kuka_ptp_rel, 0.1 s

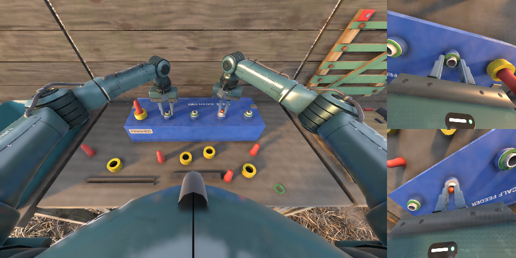R joints 78 20 -72 64 74 -97 56, 580 -138 168, 0 0 -100, 25 97 0, 15. L joints 81 19 -81 63 79 -92 44, 579 123 155, 0 1 -100, 0 100 1, 35. Torso joints 428. Base. Head 0 48. Camera 108 0 555, 67 0 -74, 0 -100 0

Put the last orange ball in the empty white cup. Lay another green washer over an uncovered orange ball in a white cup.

R: PTP_REL {A1 -0.08, A2 0.12, A3 0.13, A4 0.07, A5 0.11, A6 0.11, A7 -0.06}
R: GRIP(24.6)
L: GRIP(46.0)
